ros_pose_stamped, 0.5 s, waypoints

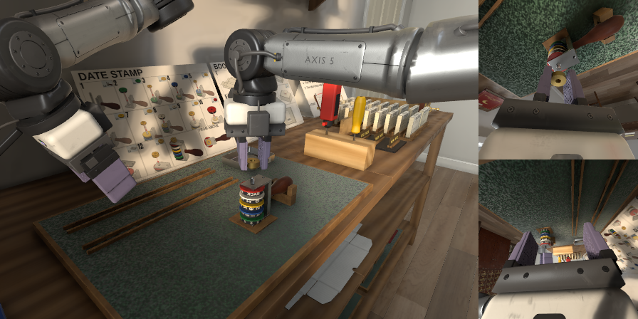R 567 -182 978, -44 -1 -90, 1 -100 0, 80. L 346 -95 963, 0 0 -100, -76 65 0, 24. Base. Camera 719 208 1157, -69 -62 -37, -67 74 1
right_pose: {position: {x: 0.5669, y: -0.1823, z: 0.9778}, orientation: {x: 0.974, y: 0.006, z: -0.226, w: 0.001}}
right_gripper: {position: 0.0795}
left_pose: {position: {x: 0.3461, y: -0.0955, z: 0.9633}, orientation: {x: 0.421, y: -0.907, z: -0.001, w: 0.001}}
left_gripper: {position: 0.0241}
base: {forward: 0.0000, left: 0.0000, turn_left: 0.000}

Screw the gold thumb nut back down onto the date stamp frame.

right_pose: {position: {x: 0.5667, y: -0.1824, z: 0.9777}, orientation: {x: 0.974, y: 0.006, z: -0.226, w: 0.001}}
left_pose: {position: {x: 0.3449, y: -0.0947, z: 0.9369}, orientation: {x: 0.414, y: -0.910, z: -0.001, w: 0.002}}
left_gripper: {position: 0.0178}
base: {forward: -0.0006, left: 0.0000, turn_left: 0.000}
